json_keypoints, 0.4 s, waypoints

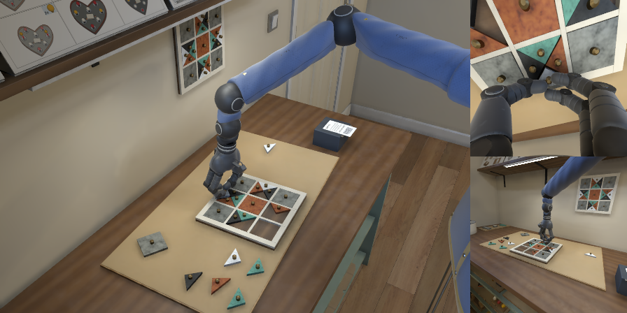R 823 -311 41, 9 0 -100, 51 86 5, 0, tips 0 -14 159, 15 13 161, -15 4 157. Base. Camera 444 764 1004, 24 -77 -58, -96 -29 -1
{"arm": {"points": [812.9, -311.0, 160.7, 818.2, -319.3, 40.7, 828.5, -302.1, 41.6], "thumb": [0.0, -13.7, 158.7], "index": [15.2, 12.9, 161.1], "middle": [-15.2, 3.5, 157.3]}, "base": [0.0, 0.0, 0.000]}

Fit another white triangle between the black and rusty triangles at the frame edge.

{"arm": {"points": [809.9, -309.6, 156.0, 813.7, -317.1, 35.8, 824.0, -300.0, 36.8], "thumb": [0.0, -6.0, 154.1], "index": [15.2, 1.2, 155.0], "middle": [-15.2, 4.1, 156.7]}}
